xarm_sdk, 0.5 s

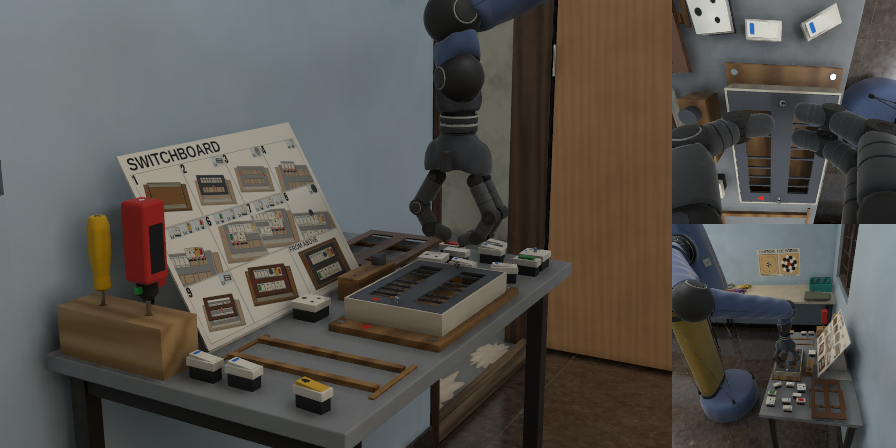R 637 -363 91, 0 0 -100, -100 9 0, 18, tips 0 -21 158, 15 19 160, -15 19 160. Camera 136 995 467, 46 -86 -23, -88 -47 -2
arm.set_servo_cartesian([636.8, -362.6, 91.1, 179.9, 0.3, -95.1])
arm.set_gripper_position(101)
arm.move_thumb(0.0, -21.4, 158.4)
arm.move_index(15.2, 19.3, 160.3)
arm.move_middle(-15.2, 19.0, 160.2)

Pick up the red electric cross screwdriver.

arm.set_servo_cartesian([636.8, -362.5, 90.0, 179.7, 0.2, -95.0])
arm.set_gripper_position(307)
arm.move_thumb(0.0, -50.1, 176.1)
arm.move_index(15.2, 50.5, 177.4)
arm.move_middle(-15.2, 50.2, 177.4)
